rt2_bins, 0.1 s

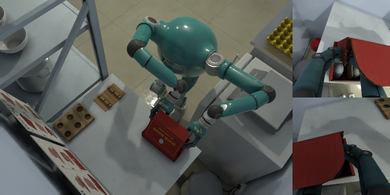R 565 129 127, 71 -13 -69, -25 -96 -8, 0, tips 0 -6 144, 12 9 146, -12 6 145. L 587 321 128, 72 -20 -67, -7 -97 21, 0, tips 0 9 144, 12 -5 145, -12 -4 144. Base. Camera 1022 332 1376, -39 -23 -89, -56 83 4

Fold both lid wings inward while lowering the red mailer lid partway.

0 125 128 124 127 116 129 255 128 128 128 128 128 128 128 128 128 126 129 124 123 115 125 255 128 128 128 128 128 128 128 128 128 128 128 128
